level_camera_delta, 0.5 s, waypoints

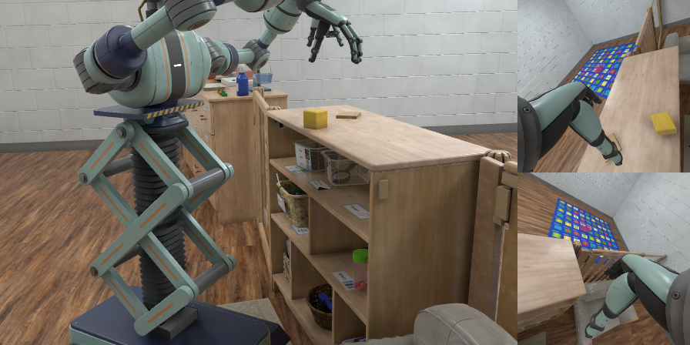R 183 81 1314, 0 100 0, 87 0 -49, 96, tips 15 -12 123, 21 106 124, 4 106 125, -13 107 122. L 224 64 1834, 0 100 0, -87 0 49, 71, tips 15 12 123, 16 -105 124, 6 -44 80, -10 -40 72. Camera 1146, -1 27 96, 100 3 0

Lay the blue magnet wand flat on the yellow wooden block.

R500500500500500500500 L494503493497504502492t500495501i500504501m500500494r500499494
